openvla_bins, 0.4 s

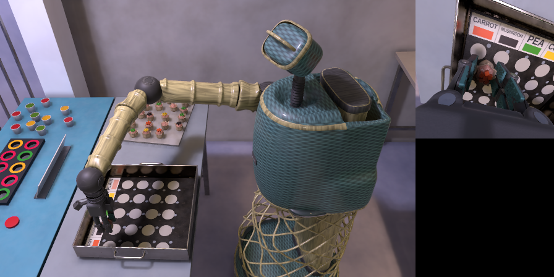R -374 313 1420, 6 76 65, 7 -65 76, 38. Base. Camera 1261, -5 -76 -65

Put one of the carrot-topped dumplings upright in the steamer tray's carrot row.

125 175 149 128 127 128 87 128 128 128
